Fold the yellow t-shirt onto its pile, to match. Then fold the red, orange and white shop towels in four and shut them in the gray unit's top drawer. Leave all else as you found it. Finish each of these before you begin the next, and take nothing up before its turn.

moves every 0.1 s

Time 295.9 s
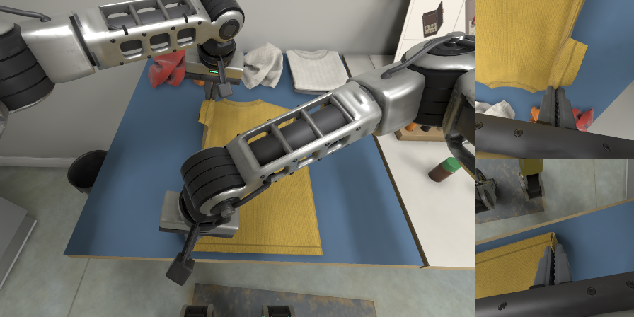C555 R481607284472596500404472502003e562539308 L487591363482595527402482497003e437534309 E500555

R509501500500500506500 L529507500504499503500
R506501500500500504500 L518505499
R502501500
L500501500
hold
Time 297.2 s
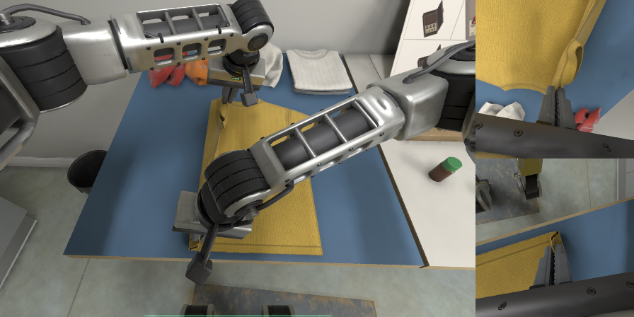C555 R483607284467594500406467502003e568540307 L495593362480593530402480495003e445535309 E500555

R503502500500500503500 L511507500502500502500
R507504500500500506500 L521514500504499503500
R509506500500500507500 L525519499505499504500
R507506499500500506500 L521521500505499503500
R504507500500500506500 L517524500505499503500
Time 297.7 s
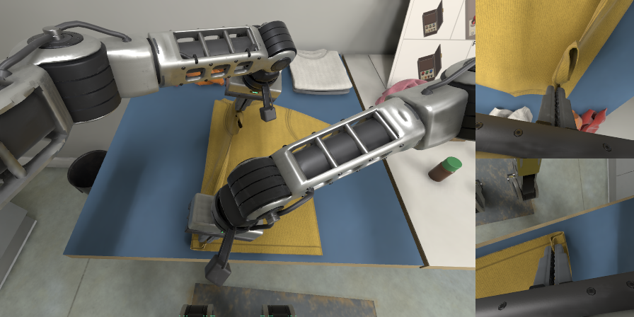C555 R486610284459591500409459502003e576543305 L504600362475590535403476493003e456539308 E500555

R504508500500500506500 L514525500505499503500
R504508500500500507500 L510526500504499503500
R502507499500500506500 L506525500504499503500
R500504500500500504500 L503516500503499502500
R500502500 L501506500
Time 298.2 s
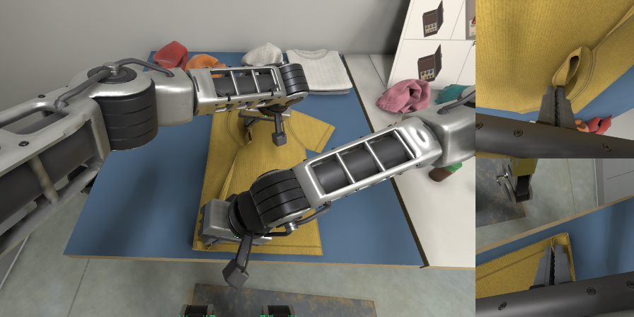C555 R487613284450587500413450502003e583548301 L509612362469586541405472489003e466546304 E500555

hold
hold
hold
hold
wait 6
R503500500500500496500 L500500500500501497500
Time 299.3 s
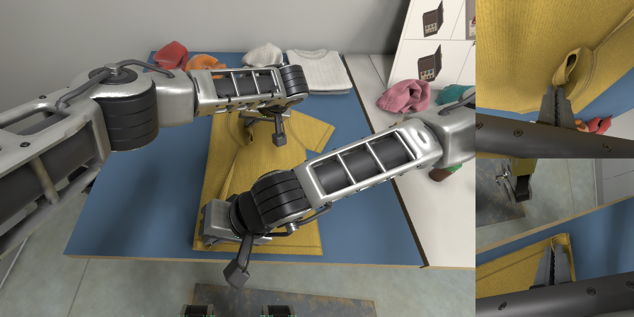C555 R488613284450587500413450502003e583548301 L509613362470586541405472489003e466546304 E500555

R507500500500500492510 L500499500500502495510
R507499500500500491508 L502498500500503494509e488497505
R507498500500500491517 L506498500500503494516
R506498500500500490500 L507498500500503494500
R506498500500500490511 L506499500500502495525
